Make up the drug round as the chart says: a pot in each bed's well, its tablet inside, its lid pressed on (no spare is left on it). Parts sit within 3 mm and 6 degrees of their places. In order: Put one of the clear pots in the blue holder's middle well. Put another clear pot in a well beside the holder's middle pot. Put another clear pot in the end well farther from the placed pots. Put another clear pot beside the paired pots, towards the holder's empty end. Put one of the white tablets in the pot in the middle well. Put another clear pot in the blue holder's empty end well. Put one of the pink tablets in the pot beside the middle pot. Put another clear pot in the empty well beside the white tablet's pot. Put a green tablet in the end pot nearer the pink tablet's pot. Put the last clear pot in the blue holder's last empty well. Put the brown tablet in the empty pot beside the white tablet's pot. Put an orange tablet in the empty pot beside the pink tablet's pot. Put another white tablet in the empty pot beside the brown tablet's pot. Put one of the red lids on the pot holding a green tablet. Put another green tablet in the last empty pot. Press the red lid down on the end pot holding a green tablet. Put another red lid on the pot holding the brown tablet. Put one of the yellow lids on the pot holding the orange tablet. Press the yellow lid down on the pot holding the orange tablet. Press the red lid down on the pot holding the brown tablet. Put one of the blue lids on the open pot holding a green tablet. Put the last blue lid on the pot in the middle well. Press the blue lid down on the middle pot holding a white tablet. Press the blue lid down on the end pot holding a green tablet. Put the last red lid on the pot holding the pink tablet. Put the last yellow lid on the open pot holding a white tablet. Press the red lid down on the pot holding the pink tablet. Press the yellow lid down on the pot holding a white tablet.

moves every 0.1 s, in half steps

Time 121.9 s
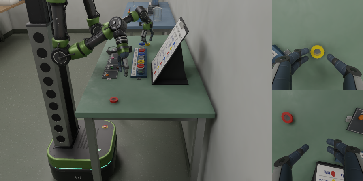C529 R482633544501600499472501596047t500468645i512531646m488531646e399615565 L519648721500600500570500572047t500533645i512469647m488469647e428614680

R454508372500542500500
R454516372500542500500
R455532378500540500500
R460546386499540502500
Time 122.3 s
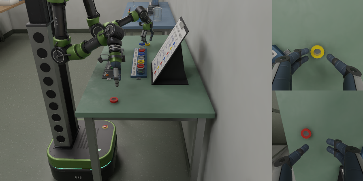C529 R474636522501600500497500600047t500468645i512531646m488531646e400615569 L519648721500600500570500572047t500533645i512469647m488469647e428614680

R470560414499536502500
R481566445499530502500
R491554473
R497534491498508499500
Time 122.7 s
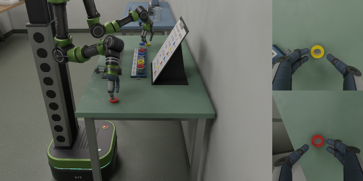C529 R471646512500600501513499599047t500468645i512531646m488531646e401615570 L519648721500600500570500572047t500533645i512469647m488469647e428614680

R498516499
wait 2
R498500499
hold
R498502499 L498502499
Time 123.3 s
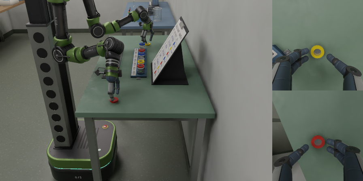C529 R471648512500600500514500599047t500468645i512531646m488531646e400615570 L519648721500600500570500572047t500533645i512469647m488469647e428614680

R497514498 L497514501498500499500
R496528500 L499528502
R496532500 L499532502
R496524500 L499524502
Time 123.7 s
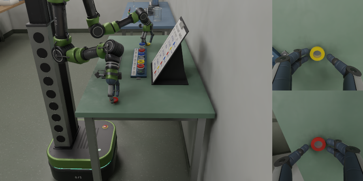C529 R471652512500600500514500599047t500468645i512531646m488531646e399614571 L519652721500600500570500572047t500533645i512469647m488469647e428614680

R498514499 L497514501
hold
hold
hold
Rt500504500i500496500m500496500 Lt500496500i500504500m500504500
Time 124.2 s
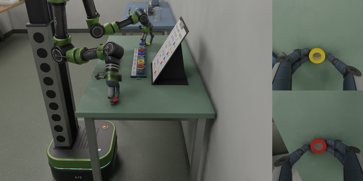C529 R471654512500600500514500599046t500468645i512531646m488531646e399614571 L519654721500600500570500572047t500533645i512469647m488469647e427614680

R498500499i500495500 L498500499t500495500i500505500m500505500
Rt500505500m500496500 Li500505500m500505500
Rt500505500i500495500m500496500 Lt500495500i500505500m500505500
Rt500504500i500495500m500496500 Lt500495500i500505500m500505500
R499494502500498500500t500499500i500501500m500496500 L498494499t500501500i500505500m500505500
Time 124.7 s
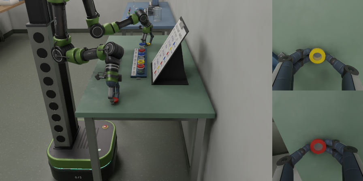C529 R471654512500600500514500599036t500473645i512526647m488526646e399614571 L519654721500600500570500572035t500527646i512474647m488474647e427614680

R500468504499492502500t500502500i500499500m500499500 L498470499500504500500t500498499i500502499m500502499
R501436513500484500500t500506498i500496499m500498499 L497442493500508500500t500494498i500503499m500503499
R509416534500472500500t500509498i500494499m500496499 L493418474500514500500t500489497i500504498m500504498
R517414559500464500500t500506498i500495499m500496499 L487412451500518500500i500505499m500505499
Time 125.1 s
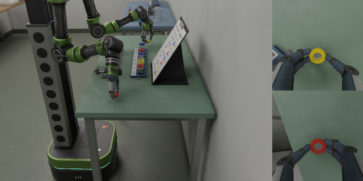C529 R471645514500600500505500600035t500474645i512526647m488526646e399614571 L519646720500600500572500569034t500526645i512475647m488475647e428614680

R526430586500460500500t500506499i500494499m500495499 L481424426500522500500i500507498m500506498
R532448602502458501500t500507499 L476442408500522500500t500493498m500507498
R534468613502458501500t500508498i500493498m500494498 L475464396500522500500
R537482617502458501500 L472480389500522500500
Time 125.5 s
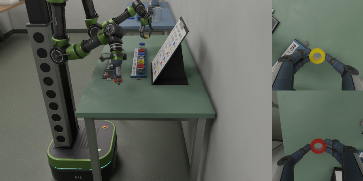C529 R477634531500600499480501598035t500474645i512526647m488526646e397614568 L515634705500600500581499559034t500526645i512475646m488475646e424615677

R535492618503458499500 L474492386500522500500
R535496618503458499500m500494499 L472498384497522501500
R537500619503458499500 L473504387497522501500
R537502619503458499500 L474508393497522501500
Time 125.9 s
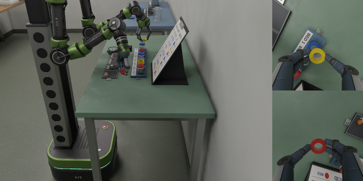C529 R483633552499600499455501589034t500475645i512526646m488526646e398614564 L511634684500600501588499547034t500526645i512475646m488475646e417615675

R539502620503458499500 L478518409499518502500
R537502619503456499500 L482522431500516500500
R539500620501456498500 L488522459
R537500619500458500500 L495518482
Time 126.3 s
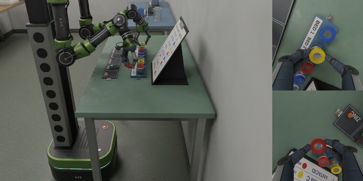C529 R490634573500600499433500574034t500475645i512526646m488526646e405615563 L508637671500600501593500538034t500526645i512475646m488475646e413615675

R537500619502458501500 L498510496
R537502619502458501500 L497506501497500501500
R537502619503458499500
R537502619503458499500
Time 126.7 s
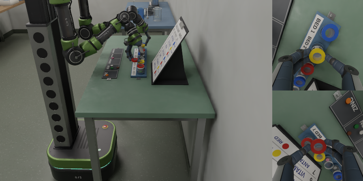C529 R497634594499600499416500555034t500475645i512526646m488526646e415615567 L508639670500600500593500537034t500526645i512475646m488475646e412615675

R537504619503458499500
R535508615503458499500
R530516598503462499500
R524522577501470498500
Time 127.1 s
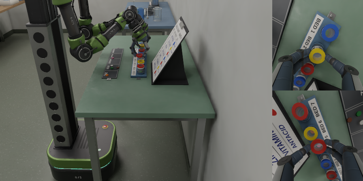C529 R504635615499600499405500532034t500475645i512526646m488526646e423614574 L508639670500600500593500537034t500526645i512475646m488475646e412615675

R514522545501482498500 L498498499
R504518519
hold
hold
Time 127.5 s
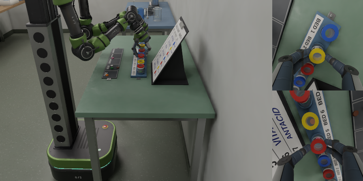C529 R506639621500600499403500524034t500475645i512526646m488526646e425613576 L508639670500600500593500537034t500526645i512475646m488475646e412615675

hold
R498500499
hold
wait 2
R499506497 L497506501501500498500
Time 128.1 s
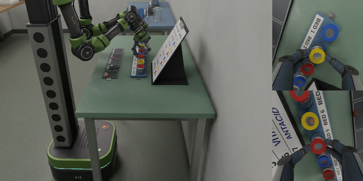C529 R506639621500600500403500524034t500475645i512526646m488526646e424613576 L508639670500600500593500537034t500526645i512475646m488475646e412615675

R499512497502500501500 L497514501
R499516497 L497516501
R498512499 L497512501
L498506499
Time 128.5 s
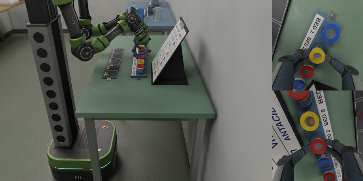C529 R506642620500600500403499524034t500475645i512526646m488526646e424614575 L508641671500600500593500537034t500526645i512475646m488475646e411615676

hold
L498500499
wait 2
R500502500t500504499i500497499m500496499 L498500499t500496499i500503499m500503499
Rt500499500i500499500m500499500 Lt500499500i500500501m500500501
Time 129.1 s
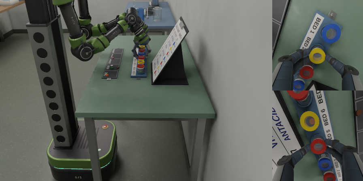C529 R506642621500600500403500524034t500475645i512526646m488526646e424614575 L508642670500600500593500537034t500526645i512475646m488475646e411615676

Rt500498500i500501500m500502500 L498502499t500501500i500498500m500498500
R498498499t500497500i500503500m500503500 Lt500503500i500497500m500497500
R497480498t500497500i500504500m500504500 Lt500504500i500496500m500496500
R499460497499500497500t500497500i500504500m500504500 Li500497500m500497500
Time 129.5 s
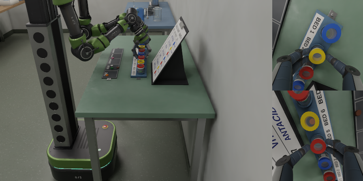C529 R506640620500600500403500524041t500471645i512529646m488529646e424614576 L508642670500600500593500537041t500530645i512472647m488472647e410615676

R510456495499500494500t500497500 Li500497500m500497500
R523468494497500493500t500497500 Lt500502500
R534488491497500493500 Li500498500m500498500
R537502491499500494500 L498494499
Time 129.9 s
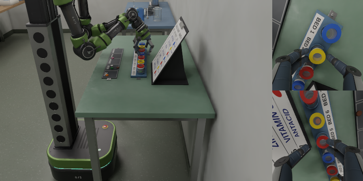C529 R511635619503600499403504524046t500468645i512531646m488531646e427613577 L507642670500600500593500537045t500532645i512469647m488469647e410615676

R524512492 L498476499501500498500t500501501
R510518495 L500458500502500497500
R501526498 L511456505502500494500
R498530499 L522468510502500494500
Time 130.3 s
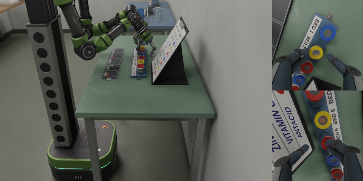C529 R513638619504600499403504524046t500468645i512531646m488531646e427613577 L509636671503600501593497537047t500533646i512469647m488469647e412615676

R498532499 L533488512502500494500
R498538499m500501501 L536502514
R498536499i500502502 L527514510502500497500
R499532497i500503503 L516520505
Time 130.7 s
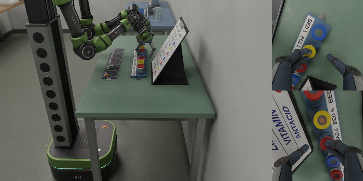C529 R513639619503600500403503524044t500468645i512529644m488529644e428613577 L514636673506600502593494537047t500533646i512469647m488469647e416615675

R501516498i500504504m500503503 L507528500
R501500498i500505505m500504504 L503532499
R501488498m500504504 L503534499
R500480500i500505503m500504503 L500538500
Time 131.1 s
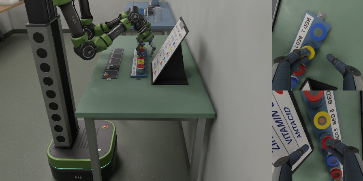C529 R513638619503600499403503524047t500468645i512532648m488532648e428613577 L514639673505600502593495537047t500533646i512468645m488468645e415615675

R500482500 L502538501
Ri500500499m500499499 L502534501i500500503m500500503
Ri500498498 L503518502
Rm500498498 L503502502i500499504m500498504
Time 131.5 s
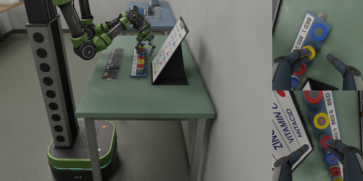C529 R512636619504600499403505524047t500468645i512532647m488532647e428613578 L514639673504600501593496537046t500533646i512469645m488469645e416615675

L503490502502498497500
L500482500i500499503
L498482499
Li500501500m500501500
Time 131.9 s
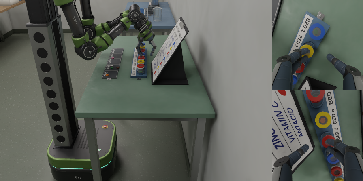C529 R513636619504600499403504524047t500468645i512532647m488531646e428613578 L515636673505600502593495538048t500533646i512467649m488467648e417615675

Li500501498m500501499
hold
hold
Lm500500499
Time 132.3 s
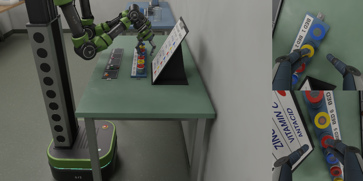C529 R513636619504600499403504524047t500468645i512532647m488531646e428613577 L515636673505600502592494538047t500533646i512469647m488469647e417615675

hold
hold
R500500500
hold
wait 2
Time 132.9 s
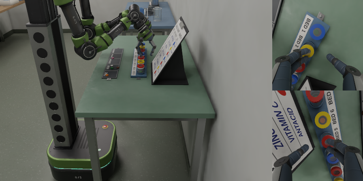C529 R513636619504600499403504524047t500468645i512532647m488531646e428613578 L515636673505600502592494538047t500533646i512468647m488469646e416615675

R494482472500506500500t500495500i500504500m500504500 L491480521499492502500t500504500i500496500m500496500
R489466443500512500500t500494500i500505500m500506500 L485462545499482502500t500505500i500495500m500494500
R484464411500518500500m500505500 L477460576498472503500t500505500m500495500
R481474390500520500500 L473474597498468503500i500497500
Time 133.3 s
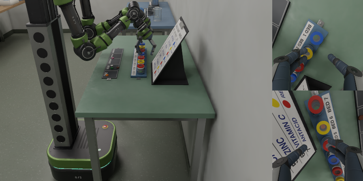C529 R512632611504600499405504530056t500463645i512536647m488536646e426613575 L513631680504600502589496546055t500537646i512465647m488464646e418615675

R479486377501522503500 L469490611498466506500
R479492374501522503500i500501500 L469498611498466506500
R479496374499522502500 L473504597500470504500
R479498374499522502500 L477508576499476502500
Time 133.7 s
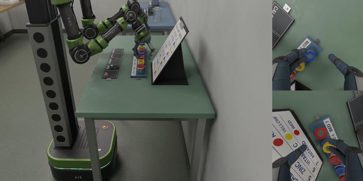C529 R509630589503600499410503542058t500462645i512536647m488537646e420615569 L508630699501600500578500563057t500538646i512463647m488463646e418615676

R479498374499522502500 L485508545500484500500
R479498374499522502500 L491504521
R480500373500522500500 L497500505502498501500
R480500373500522500500
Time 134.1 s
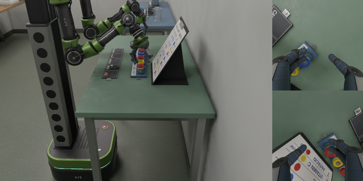C529 R505630566502600499416502554058t500462645i512537647m488537646e414615566 L506631705501600500573500568057t500538646i512463647m488463646e418615676

R479500374500524500500
R479500374499524502500
R481502375499522502500
R481502378499522502500
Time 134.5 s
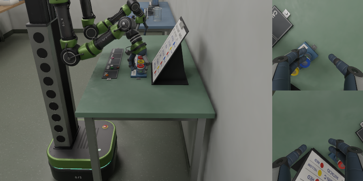C529 R502630544501600500425501566058t500462645i512537647m488537646e413615565 L506631705500600500573500568057t500538646i512463647m488463646e418615676

R483506394499518502500
R485508416499516502500 L498500499
R489506450
R494502477
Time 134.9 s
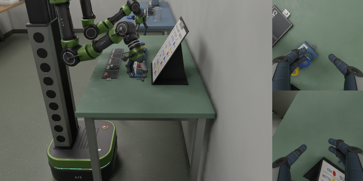C529 R500631528500600500432500573058t500462645i512537647m488537646e414615564 L506631705500600500573500568057t500538646i512463647m488463646e418615676

hold
hold
hold
hold
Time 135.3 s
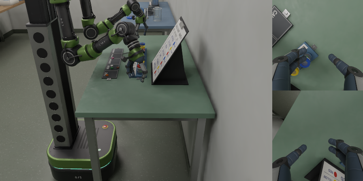C529 R499631527500600500432500573058t500462645i512537647m488537646e414615563 L506631705500600500573500568057t500538646i512463647m488463646e418615676

hold
hold
hold
hold
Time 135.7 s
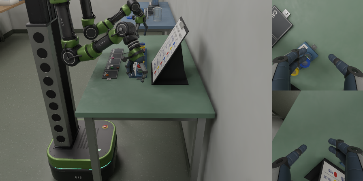C529 R499631527500600500432500573058t500462645i512537647m488537646e414615563 L506631705500600500573500568057t500538646i512463647m488463646e418615676

done
